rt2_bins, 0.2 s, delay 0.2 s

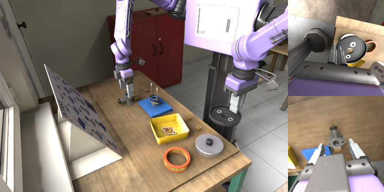R 501 -222 86, -1 0 -100, -27 -96 0, 80. L 421 267 176, 0 0 -100, 96 -27 0, 4. Base. Camera 1010 465 606, -56 -62 -55, -71 70 -6

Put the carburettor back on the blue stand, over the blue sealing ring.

0 128 128 128 128 128 128 37 128 128 128 128 128 128 254 128 128 128
